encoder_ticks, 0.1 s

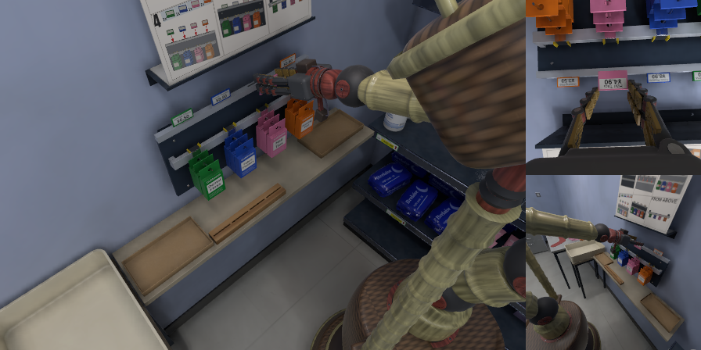R joints -23 -24 20 113 15 4 -16, 580 240 401, 84 38 -39, -41 91 0, 59. Torso joints 23. Base. Camera -162 465 935, 62 -16 -77, -29 -96 -3
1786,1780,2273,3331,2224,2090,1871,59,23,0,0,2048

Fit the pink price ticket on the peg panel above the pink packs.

1787,1815,2298,3263,2254,2089,1845,51,23,0,0,2048
